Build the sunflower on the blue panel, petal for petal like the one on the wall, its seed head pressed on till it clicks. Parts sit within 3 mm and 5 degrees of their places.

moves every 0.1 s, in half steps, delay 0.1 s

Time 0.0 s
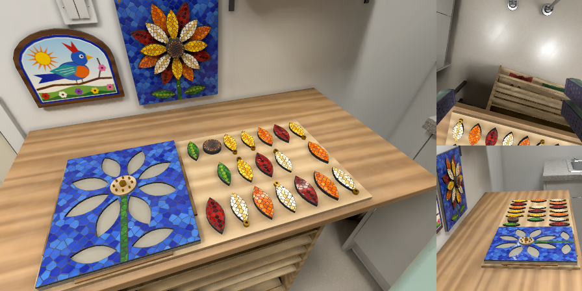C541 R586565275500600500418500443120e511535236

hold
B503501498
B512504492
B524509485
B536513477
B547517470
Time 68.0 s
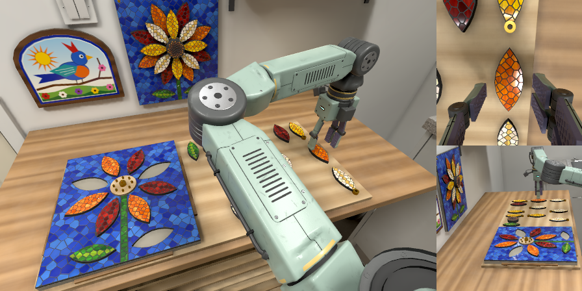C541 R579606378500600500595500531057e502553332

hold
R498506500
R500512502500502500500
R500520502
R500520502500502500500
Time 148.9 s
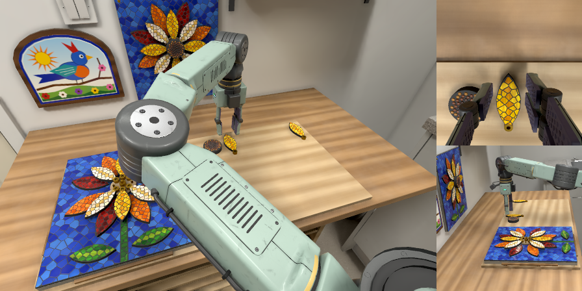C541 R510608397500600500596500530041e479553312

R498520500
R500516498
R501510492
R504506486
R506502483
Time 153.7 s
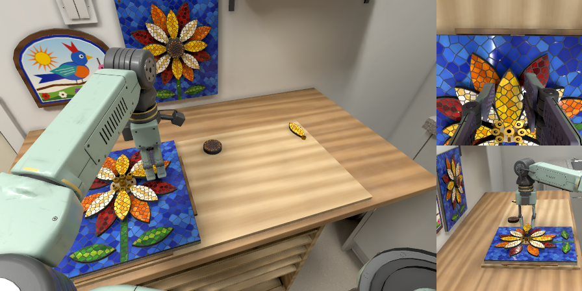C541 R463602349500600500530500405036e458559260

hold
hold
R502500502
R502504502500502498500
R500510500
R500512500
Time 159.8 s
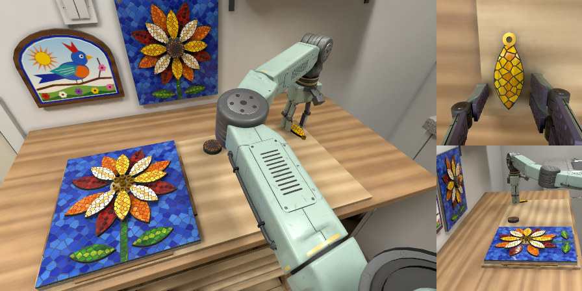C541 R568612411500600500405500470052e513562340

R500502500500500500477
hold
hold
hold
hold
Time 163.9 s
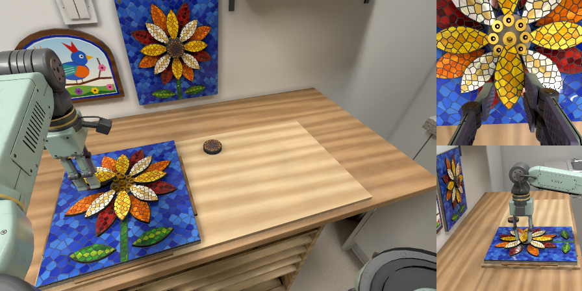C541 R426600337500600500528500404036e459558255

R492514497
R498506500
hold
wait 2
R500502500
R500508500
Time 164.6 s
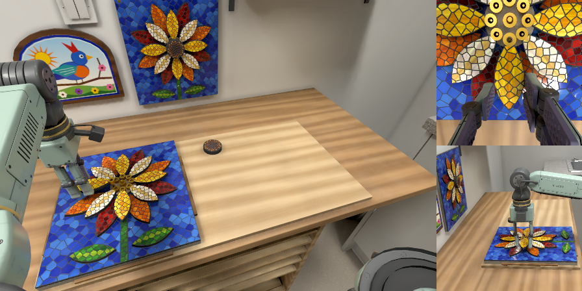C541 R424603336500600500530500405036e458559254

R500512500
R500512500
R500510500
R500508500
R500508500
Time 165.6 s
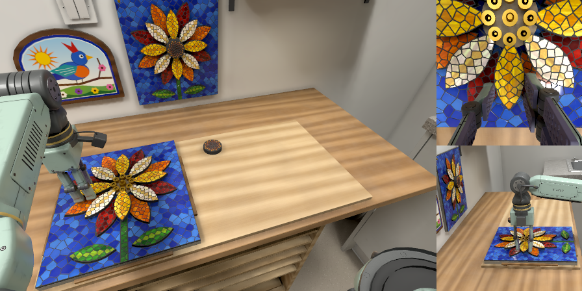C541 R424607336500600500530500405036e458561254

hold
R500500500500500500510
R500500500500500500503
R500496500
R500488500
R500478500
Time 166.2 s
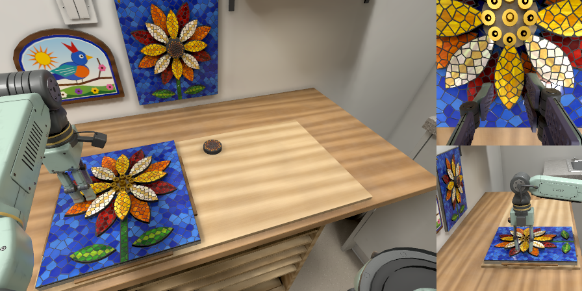C541 R424606336500600500530500405039e458560254

R502470500
R517466512
R545468529500498500500
R573476547500496500534
R590486555
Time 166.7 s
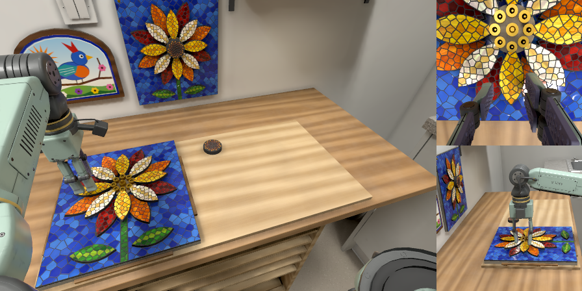C541 R430599340500600500530500405039e459556257

R596494559500498500500
R600500562500496500500
R600502562
R598500561500496498500
R598500561
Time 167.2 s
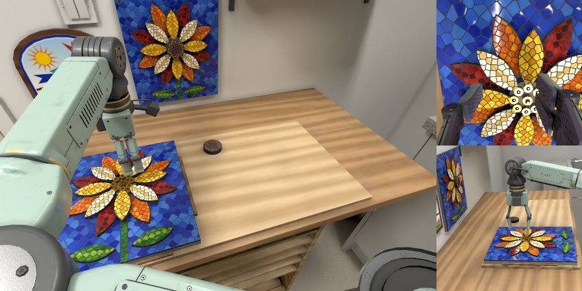C541 R455598356499600500533500406073e460554269

R596500559500498498500
R598500559500498500500
R598500561500496500500
R598502561
R594504559500496498500
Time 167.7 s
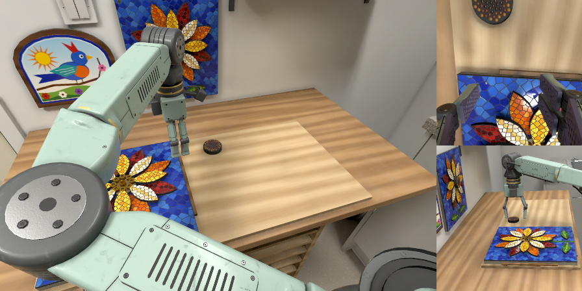C541 R480598371500600500536500407073e465551286

R586510554
R571522544
R551530532502498500500
R526532517
R509522507
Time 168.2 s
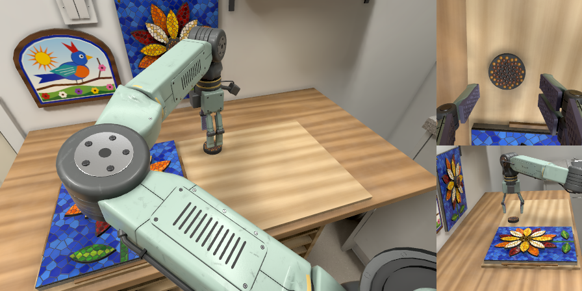C541 R498603383500600500538500408073e470553298

R502512500
hold
hold
hold
R500506502
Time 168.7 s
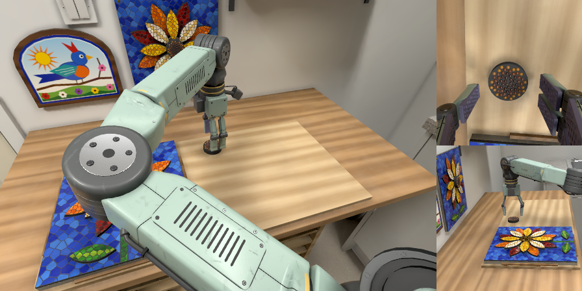C541 R499605383500600500538500408073e470554298

R500516502
R500524502
R500524502
R500522502
R500518500
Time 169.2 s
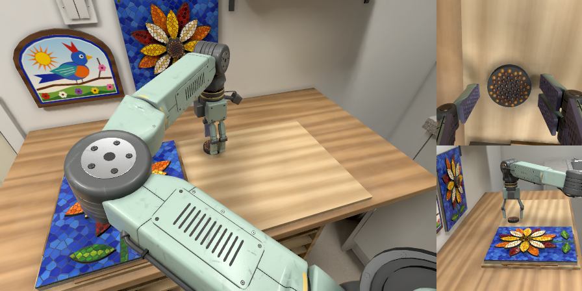C541 R499610384500600500538500408073e469555298

R500512500
R500506500
hold
hold
R500500500500500500471
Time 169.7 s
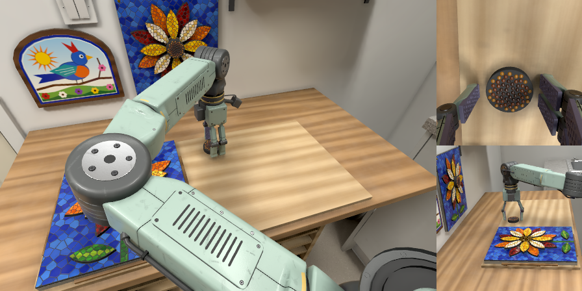C541 R499612384500600500538500408073e469557298

hold
hold
hold
hold
hold
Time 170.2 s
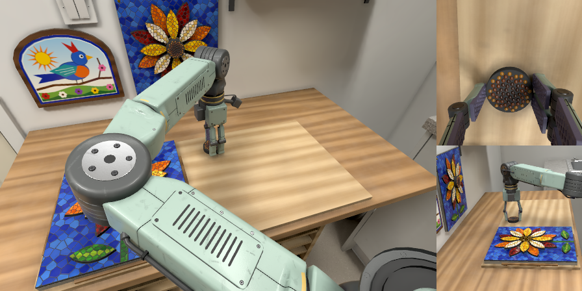C541 R499612384500600500538500408056e469557298

R500498500
R500486500
R498470498
R491446493
R478432483
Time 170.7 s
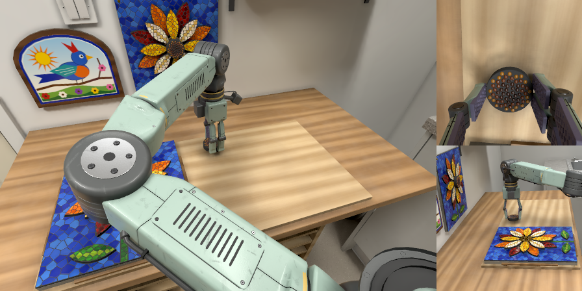C541 R498606383500600500538500408056e469554298

R452438464
R429458448
R413480436
R413494434
R413500436
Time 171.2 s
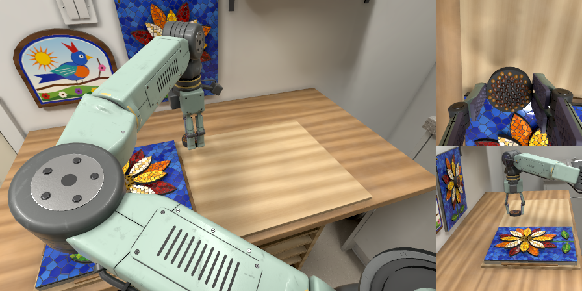C541 R480597370500600501538501408056e464551282

R413500436
R409500433
R409500433
R409500433
R415502436
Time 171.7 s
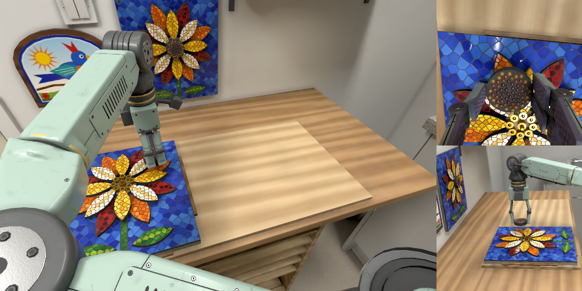C541 R457597353500600501538500408056e460553264

R426506445
R441512455
R459516469
R479518486
R491512495
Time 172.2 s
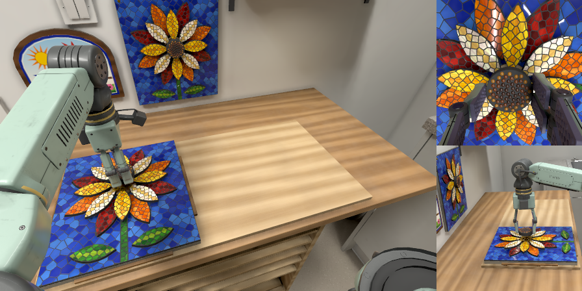C541 R444600343500600500538500408056e459556255

hold
hold
hold
R502502500
R500504500500500498500
R500508500
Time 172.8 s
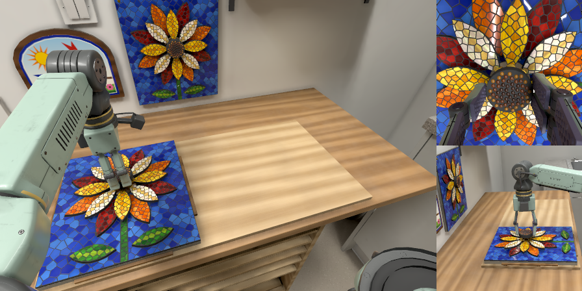C541 R444601343500600500538500408056e459557255

R500510500
R500510500
R500510500
R500508500
R500508500
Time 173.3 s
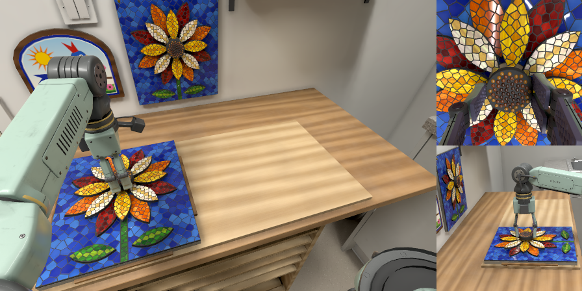C541 R444603343501600500538500408056e459558255

hold
R500504500
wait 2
R500504500
R500508500
R500510500
R500514500
R500516500
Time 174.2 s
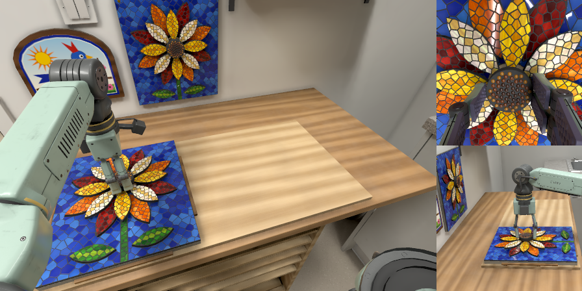C541 R444604343500600501538500408056e458558255

hold
R500516500498500498500
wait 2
R500510500
R500506500
R500500500
R500496500
hold
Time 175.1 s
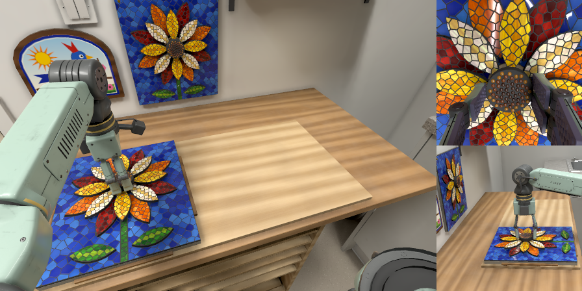C541 R444604343501600501538500408056e458558254

hold
hold
R500500500500500500500
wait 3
R500500500500500500510
R500500500500500500505
hold
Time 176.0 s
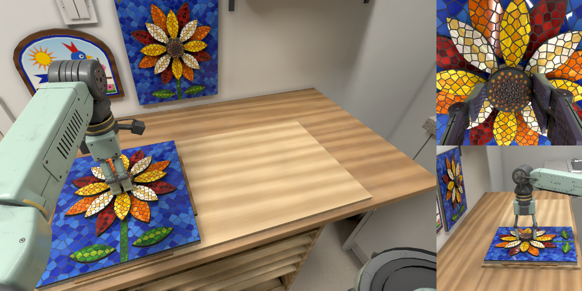C541 R444604343501600501538501408061e458559254

hold
R500496500
R500484500498500500500
R500466500
R502444502
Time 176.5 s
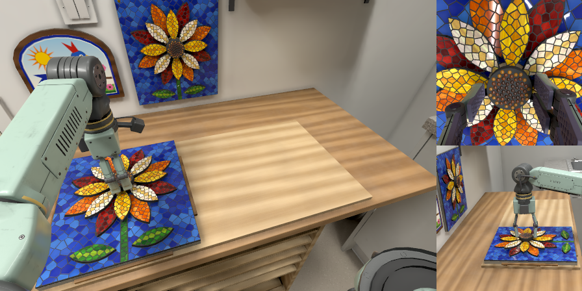C541 R444601343501600500538500408061e459557255

R510434501500500500540
R526440499500500500540
R549454497500500502540
R573464498500500502540
R583470497500500502540
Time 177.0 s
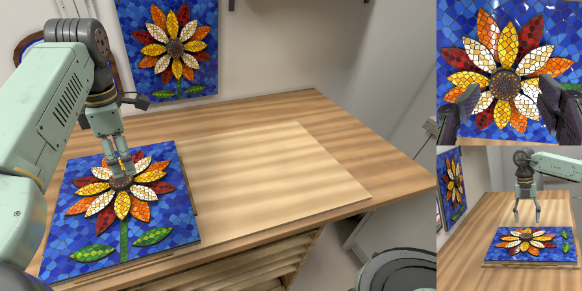C541 R453587342500600500538500408079e461549255

R577476499500500500540
R561482499498500498532
R542488499
R524494499
R510498499500500500500
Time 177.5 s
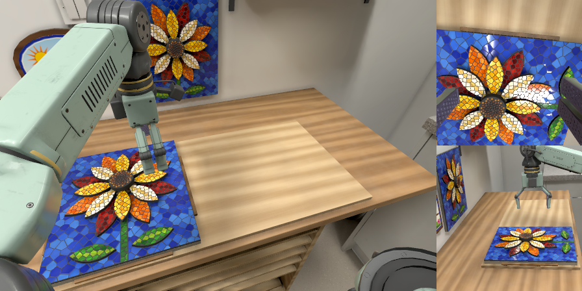C541 R467583342500600500538500408120e462545255

hold
hold
hold
hold
hold
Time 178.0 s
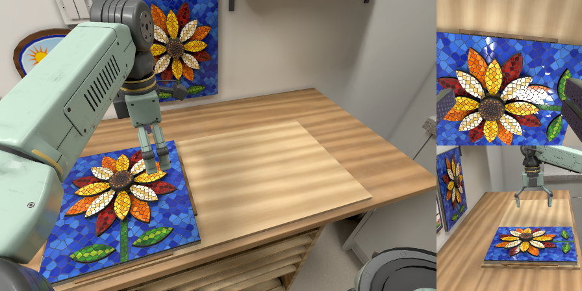C541 R467583342500600500538500408120e463545255

hold
hold
hold
hold
hold
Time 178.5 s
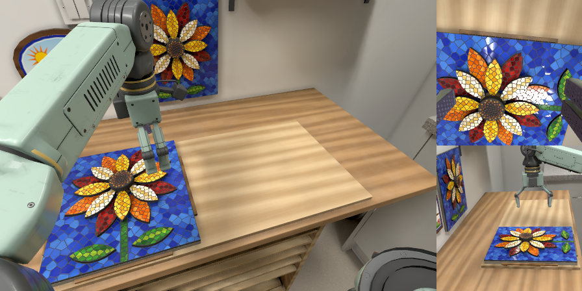C541 R467583342500600500538500408120e463545255

done
